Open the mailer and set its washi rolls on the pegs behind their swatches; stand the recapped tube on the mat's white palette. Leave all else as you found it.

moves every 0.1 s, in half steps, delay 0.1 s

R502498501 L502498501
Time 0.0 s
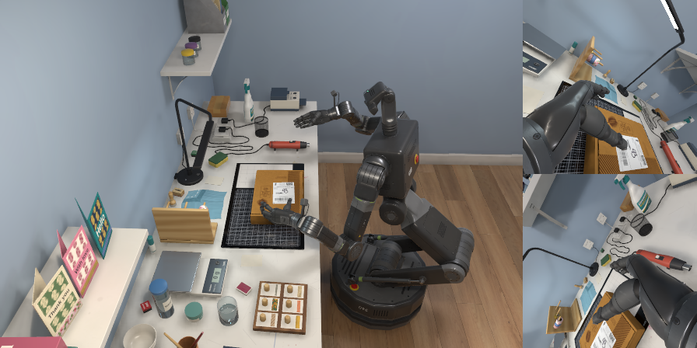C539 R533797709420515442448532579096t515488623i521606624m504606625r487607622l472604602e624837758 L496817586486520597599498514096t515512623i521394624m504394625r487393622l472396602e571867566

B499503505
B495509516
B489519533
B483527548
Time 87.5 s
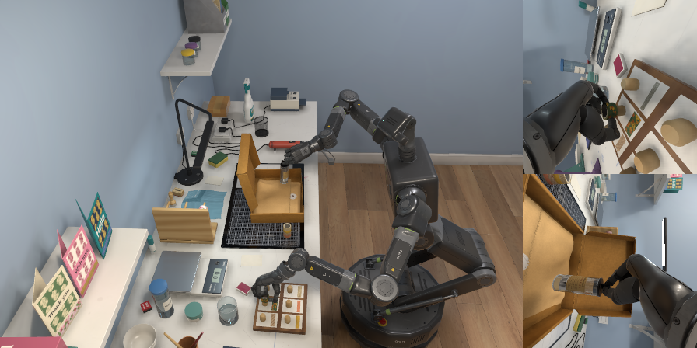C539 R509811649430560539441483421000t516540624i517552626m506545564r490543557l478542552e589777721 L480853490480584449594502466016t517475606i517433608m506455563r490457556l478458551e583823477

L502526501
L503516503
hold
hold
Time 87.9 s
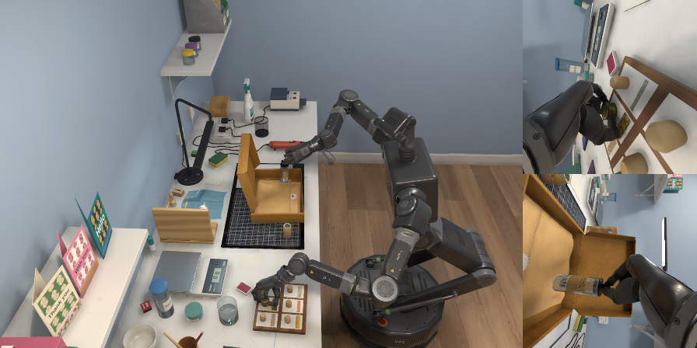C539 R509811649430560539441483421000t516540624i517552626m506545564r490543557l478542552e589777721 L479858490480584449594502466016t516475606i517432608m506455563r490457556l478458551e584825477

Lt500497499i501506498
Lt500499499i500502499
Lt500501500i500499500
Lt500501500
Lt500502500i500499500
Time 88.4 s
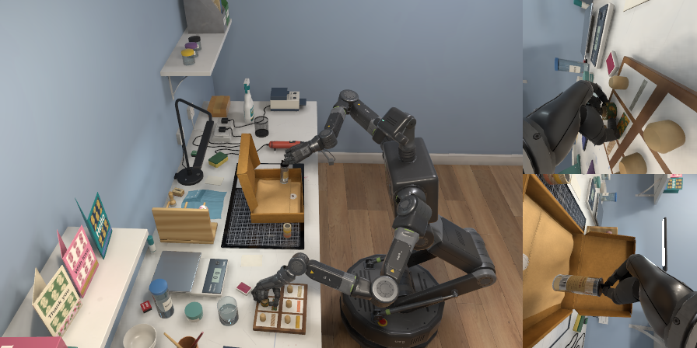C539 R509811649430560539441483421000t516540624i517552626m506545564r490543557l478542552e589777721 L480858490480584449594502466018t516476607i517430608m506455563r490457556l478458551e584825477

L501492503t500503500i500498500
L503464505t499506500i499494499m500500502r500501501l500501501
L505436516500504500500t499508500i499492499m500501506r500501502
L518432559500512500500t500505500m500502507r500502506l501502505
L532454604500522500500i500497500m500501507r500501504l501501504
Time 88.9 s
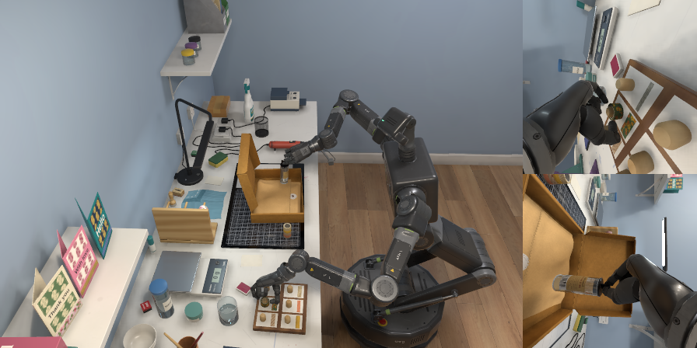C539 R509811649430560539441483421000t516540624i517552626m506545564r490543557l478542552e589777721 L480853491479584449594502465027t515482607i516425608m506456565r490458557l478459552e583824477

L541474634500528500500m500500505r500501507l501502504
L544480644500530500500m500499504l500500504
L544482646499530497500r500501503e470512526
L544482646499532497500r500500502l500500502
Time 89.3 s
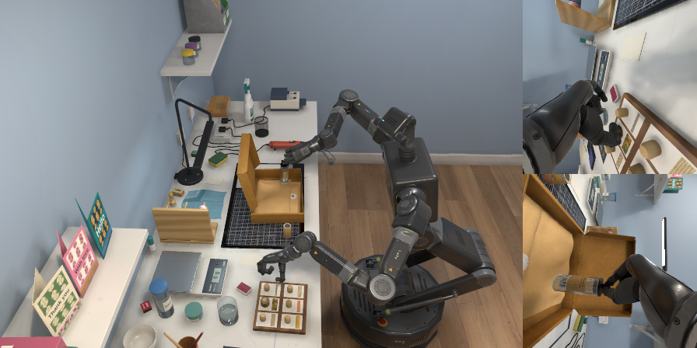C539 R509811649430560539441483421000t516540624i517552626m506545564r490543557l478542552e589777721 L486846514471584453586502450030t516484607i516422608m506457573r490459564l479461557e581825479

L543480641501530498500
L545482642501530498500
L543482641500530500500
L542484639500530500500
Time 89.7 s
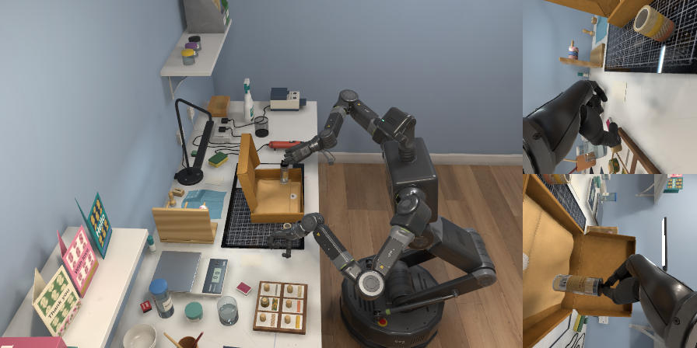C539 R509811649430560539441483421000t516540624i517552626m506545564r490543557l478542552e589777721 L494843543463584460574501433030t516484607i516422608m506456574r490460566l478461559e573828486

L537490629500524500500
L534500617501516498500
L530508599501508498500
L524510578
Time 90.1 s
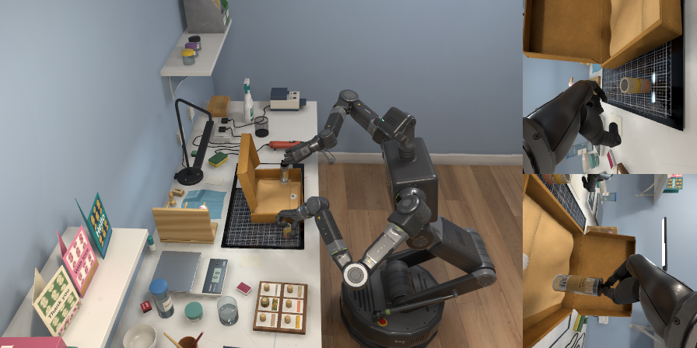C539 R509811650430560539441483421000t516540624i517552626m506545564r490543557l478542552e589777721 L501841569457584466562500422030t516484607i516422608m506456574r490460566l478461559e563831500

L514506545
hold
hold
hold
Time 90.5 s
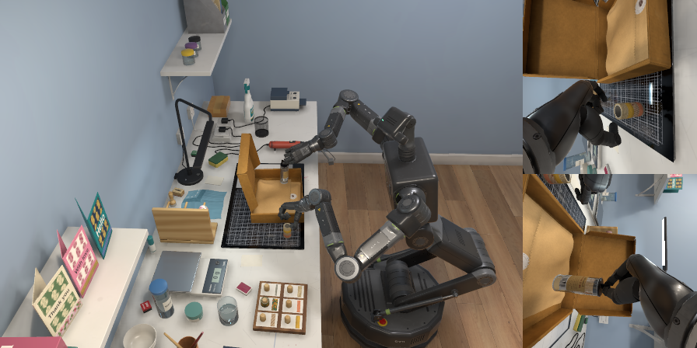C539 R509811650430560539441483421000t516540624i517552626m506545564r490543557l478542552e589777721 L504843580457584467561500421030t516484607i516422608m506456574r490460566l478461559e560834508

hold
hold
L501500496
hold
hold
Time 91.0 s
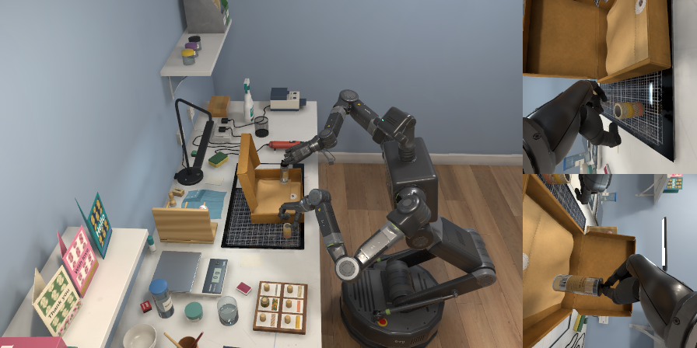C539 R509811650430560539441483421000t516540624i517552626m506545564r490543557l478542552e589777721 L504843579457584467561500421030t516484607i516422608m506456574r490460566l478461559e560834508

hold
L503514497t500498500i500503500
L503530497t500495500i500505500
L503534497t501495500
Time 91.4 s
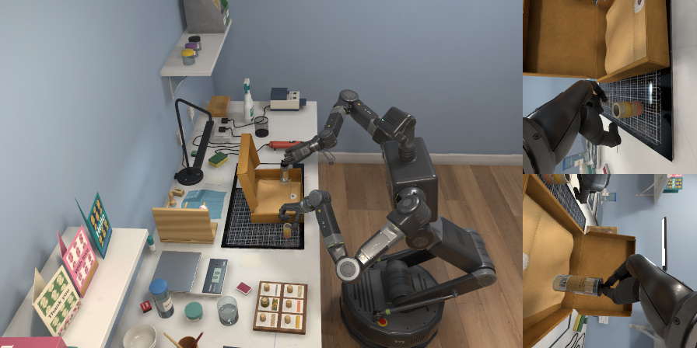C539 R509811650430560539441483421000t516540624i517552626m506545564r490543557l478542552e589777721 L505845579457584467561500421028t516483607i516423608m506456574r490460566l478461559e560834508

L503524497t501496500i501505500e507506492
L503510499t501497500i501505500
Li500505500
Li500505500
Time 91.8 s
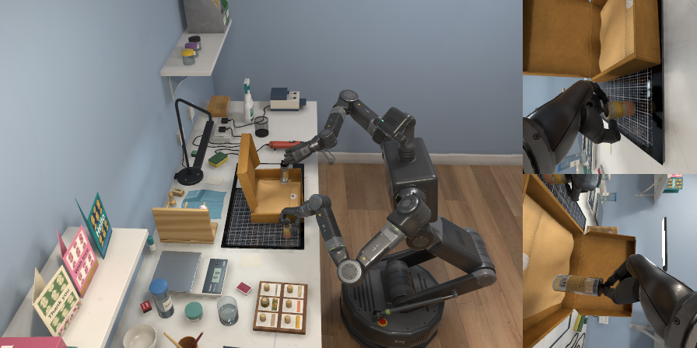C539 R509811650430560539441483421000t516540624i517552626m506545564r490543557l478542552e589778721 L505849579457584467561500421020t517478607i517430608m506456574r490460566l478461559e562836506

Lt500498499i500505500
Lt500500499i500501499
Lt500497498i501502498m500500498r500500498l501499498
Lt500495499i501504498m500500497r500500497
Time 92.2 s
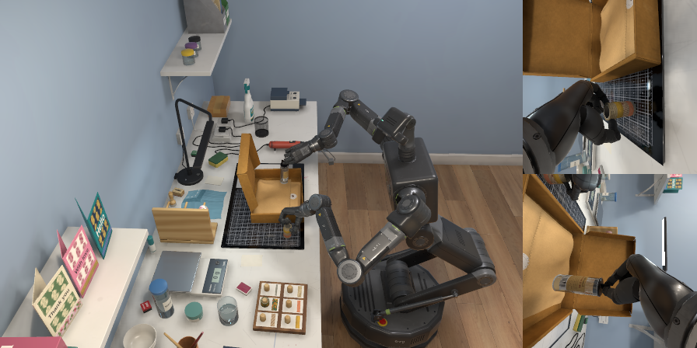C539 R509811650430560539441483421000t516540624i517552626m506545564r490543557l478542552e589778721 L505849579457584467561500421018t517477606i517432608m506456574r490460566l478461559e562836506

L501494496m500500497l501499497
L500474487500496500500t500495499i500506498m500500497r500500497
L500456468500492500500i501506498m500500497r500500497l500500498
L500464430500482500500t501494498i501507498m500500497r500500497l500500498
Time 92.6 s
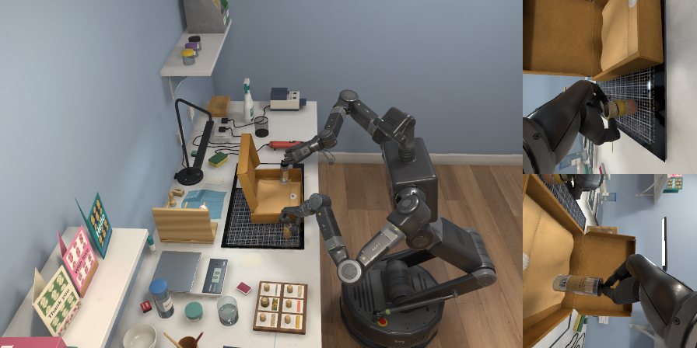C539 R509811650430560539441483421000t516540624i517552626m506545564r490543557l478542552e589778721 L504847577457584466562500422016t517476606i517432607m506456570r490460562l479460556e562835506

L501486391500472500500m500500497r500500497l500500498
L499502367500466500500m500500497l500499498
L498506362500466500500m500500497r500499497l500499498
L497506364500466500500
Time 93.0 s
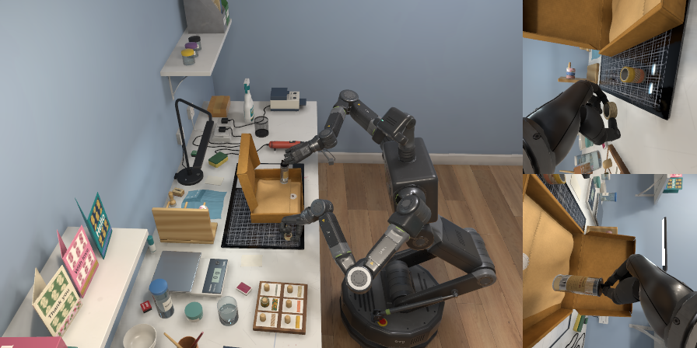C539 R509811650430560539441483421000t516540624i517552626m506545564r490543557l478542552e589778721 L504844556464584459576500435016t518475606i517432608m506456566r490460559l479459553e567832495

L498506362498464499500m500499497l500499498
L498504362498464499500r499499498e561466432
L497504364500466500500
L499506371499472502500
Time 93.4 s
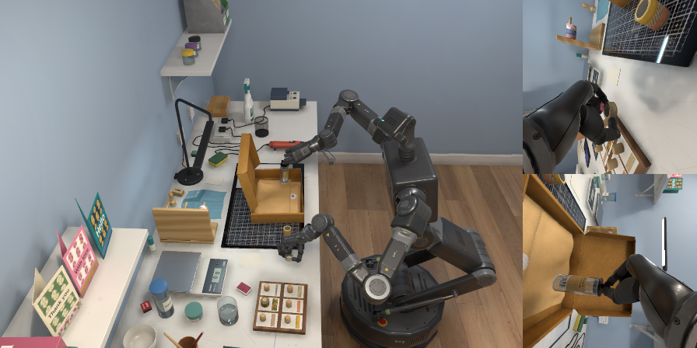C539 R509811650430560539441483421000t516540624i517552626m506545564r490543557l478542552e589778721 L504846529475584452589500454016t518475606i517432608m506455563r490458557l478458551e579828481

L500510386500478500500
L500512405
L498510423
L501506454497500501500
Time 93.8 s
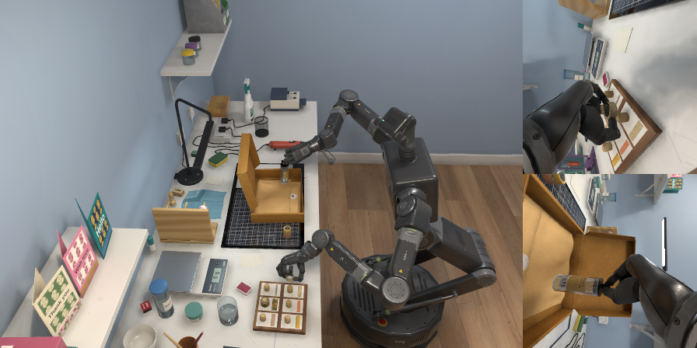C539 R509811649430560539441483421000t516540624i517552626m506545564r490543557l478542552e589778721 L504848507481584449594500466016t518475606i517432608m506455563r490458556l478458551e591821471

L502500482
hold
hold
hold
hold
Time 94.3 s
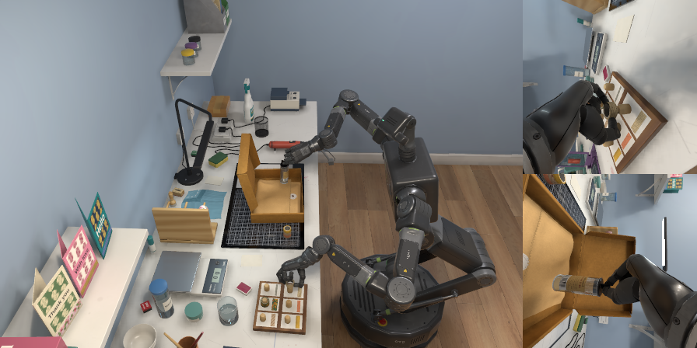C539 R509811649430560539441483421000t516540624i517552626m506545564r490543557l478542552e589777721 L504849503481584449594500466016t518475606i517432608m506455563r490458556l478458551e595818469

L501496503
L503496505
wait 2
Lt499496499r500499500
hold
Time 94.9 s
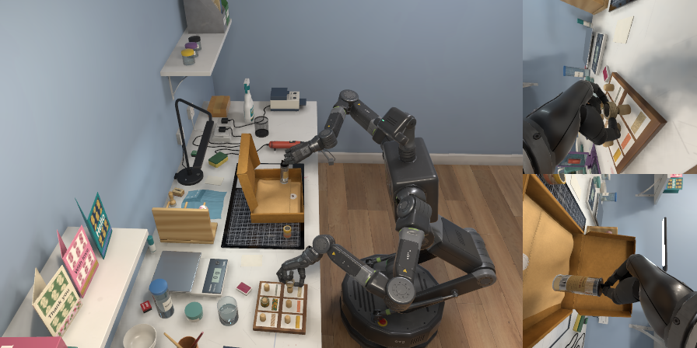C539 R509811649430560539441483421000t516540624i517552626m506545564r490543557l478542552e589777721 L504849503481584449594500466016t518475606i517432608m506455563r490458556l478458551e594818469

L502500501
L501510498502500501500
L501524496504500501500
L501530496
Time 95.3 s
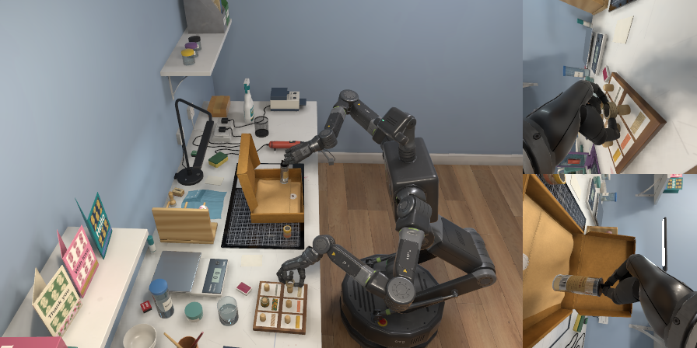C539 R509811649430560539441483421000t516540624i517552626m506545564r490543557l478542552e589777721 L504850503481584449594500465016t517475607i517432608m506455563r490457556l478458551e595818469

L501532498
L502530501
L502528501
L502516501
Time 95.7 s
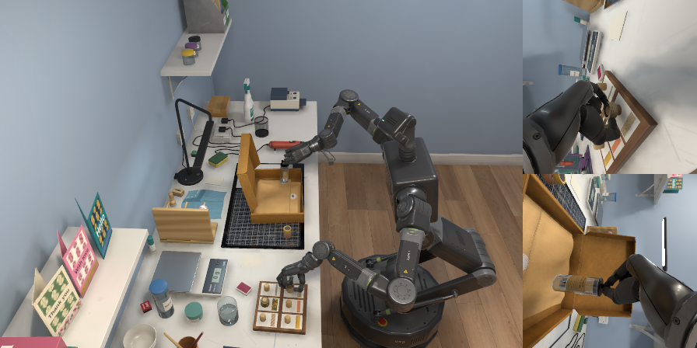C539 R509811649430560539441483421000t516540624i517552626m506545564r490543557l478542552e589777721 L504856503481584450594501466016t517475607i517432608m506455563r490457556l478458551e596820469

hold
L502498501
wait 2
Lt500498499i501504499
Lt501500500i500501500
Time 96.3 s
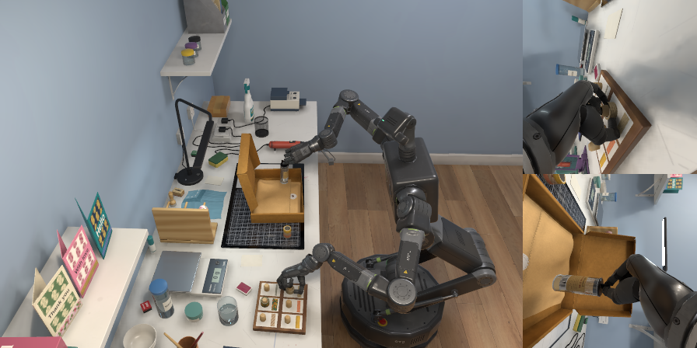C539 R509811649430560539441483421000t516540624i517552626m506545564r490543557l478542552e589777721 L504859503481584450594501466016t517475607i517432608m506455562r490457556l478458551e597821469

Lt500501500i500499500
Lt500502500i500499500
Lt499503500i500498500
L501492503t499503500i500498499
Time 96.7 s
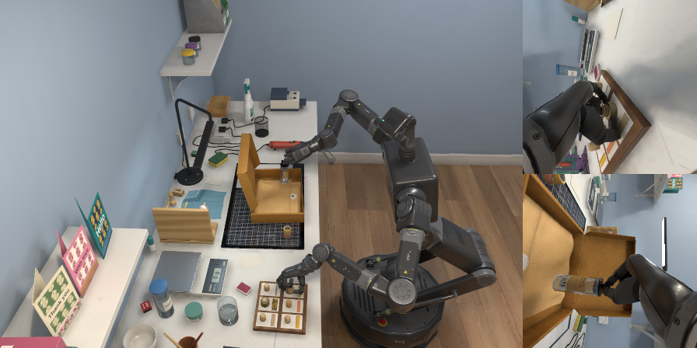C539 R509811649430560539441483421000t516540624i517552626m506545564r490543557l478542552e589777721 L504858503481584450594501466019t517477607i517430608m506455562r490457556l478458551e597821469

L503466505t498508500i499492499m500501505r500501502l501502502
L503440516500502500500t499506500m500501506r500502506l501503503
L504438556500514500500m500500506l500502505
L503456604498526499500m500500506
